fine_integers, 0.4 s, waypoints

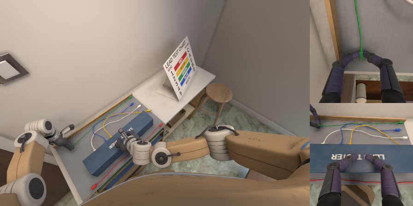R 355 101 108, 61 40 -69, 55 -84 -1, 17, tips 0 -17 146, 0 16 146. L 396 406 25, 0 0 -100, -78 -62 0, 6, tips 0 11 146, 0 -11 146. Base. Camera 84 -14 737, 58 -12 -81, -20 -98 0
35521,10071,10792,-25817,-7620,-11073,1719,0,-1746,14572,0,1633,14633,39590,40643,2541,28268,-13680,30,575,0,1139,14571,0,-1096,14600,0,0,0

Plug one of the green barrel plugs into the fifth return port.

35440,9789,9821,-25982,-7751,-10935,3721,0,-2546,14772,0,2830,14923,39601,40645,3132,28278,-13691,41,0,0,-1398,13110,0,2467,12337,-10,0,5
